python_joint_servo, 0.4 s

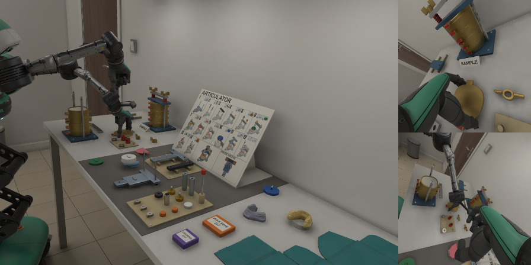R joints 126 40 -93 63 130 -85 -51, 604 -180 263, -1 1 -100, 20 98 1, 26, tips 17 18 107, 16 76 107, 6 44 74, -10 40 66, -22 39 59. L joints 114 5 -117 65 80 -92 124, 631 72 13, -1 1 -100, -42 -91 -1, 88, tips 15 4 125, 24 -96 126, 6 -101 125, -10 -42 57, -22 -41 52. Torso joints 156. Base. Camera 650 -1449 513, 22 93 -31, 98 -21 6
right.servo_j([2.199, 0.699, -1.624, 1.096, 2.277, -1.481, -0.893])
right.gripper.move(0.026)
right.move_thumb(0.017, 0.018, 0.107)
right.move_index(0.016, 0.076, 0.107)
right.move_middle(0.006, 0.044, 0.074)
right.move_ring(-0.010, 0.040, 0.066)
right.move_little(-0.022, 0.039, 0.059)
left.servo_j([1.994, 0.084, -2.046, 1.137, 1.390, -1.608, 2.163])
left.gripper.move(0.088)
left.move_thumb(0.015, 0.004, 0.125)
left.move_index(0.024, -0.096, 0.126)
left.move_middle(0.006, -0.101, 0.125)
left.move_ring(-0.010, -0.042, 0.057)
left.move_little(-0.022, -0.041, 0.052)
torso.move(0.156)
base.move(0.000, 0.000, 0.000)

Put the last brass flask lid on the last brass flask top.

right.servo_j([2.201, 0.701, -1.623, 1.099, 2.276, -1.481, -0.891])
right.gripper.move(0.027)
right.move_thumb(0.017, 0.019, 0.107)
right.move_little(-0.021, 0.039, 0.059)
left.servo_j([2.011, 0.094, -2.045, 1.164, 1.405, -1.619, 2.168])
left.gripper.move(0.073)
left.move_thumb(0.016, -0.026, 0.125)
left.move_index(0.023, -0.081, 0.127)
left.move_middle(0.006, -0.085, 0.125)
left.move_little(-0.021, -0.042, 0.051)
